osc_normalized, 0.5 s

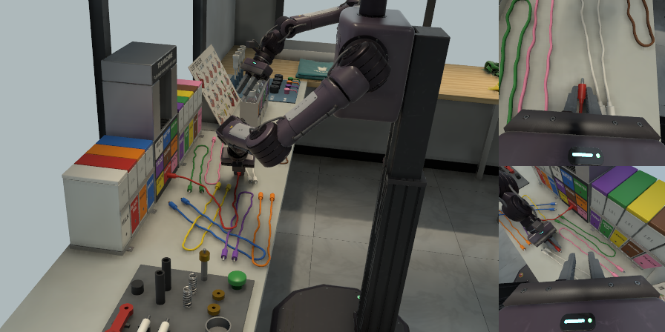R 441 -301 1025, 43 51 -75, 77 -64 0, 24. L 417 -125 790, 3 -57 -82, -100 -4 0, 14. Base. Camera 200 1526 1620, 10 -89 -44, -99 -13 5

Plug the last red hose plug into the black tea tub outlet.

[0.000, 0.002, 0.001, 0.000, 0.000, 0.000, 0.57, 0.090, 0.422, 0.409, 0.000, -0.006, 0.247, 1.00, 0.000, 0.000, 0.000]
